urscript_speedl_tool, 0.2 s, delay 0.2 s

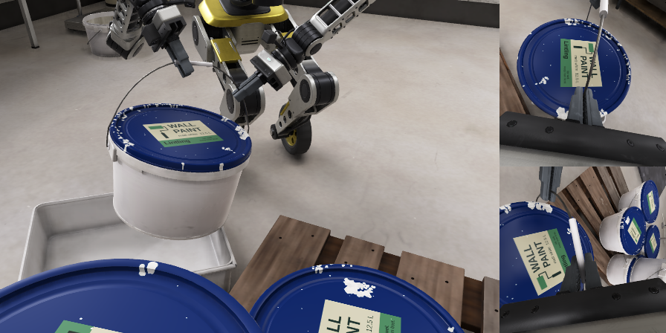R -135 335 909, 48 78 -41, 45 -62 -64, 9. L -22 420 973, -78 56 -28, -37 -4 93, 3. Camera 902, 1 54 84, 100 -1 0

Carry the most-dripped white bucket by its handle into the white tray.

speedl(in_tool([-0.055, -0.049, -0.054, 0.01, -0.16, 0.15]), a=5) # right
rq_move(255) # right
speedl(in_tool([0.039, 0.023, 0.065, -0.05, -0.02, 0.12]), a=5) # left
rq_move(255) # left
